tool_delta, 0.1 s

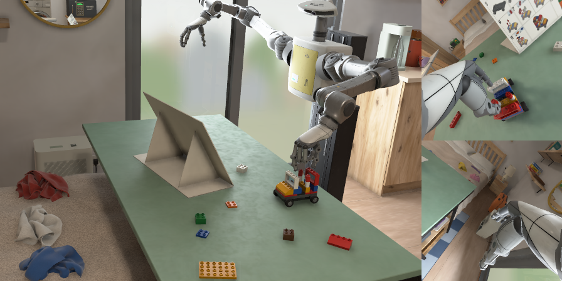R -66 417 2619, 0 100 0, -93 0 -38, 104, tips 9 -10 133, 25 112 135, 6 113 135, -11 113 131. L 351 621 1499, 3 100 2, 91 -4 42, 33, tips 13 -17 134, 16 -85 136, 7 -47 78, -11 -44 70. Base. Camera 749, 2 34 94, 100 -6 0

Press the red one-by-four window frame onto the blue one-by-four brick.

R500500500t500500500i500500500m500500500r500500500 L499497499500500500508t500505500i500494500m500500502r500500500 B500500500
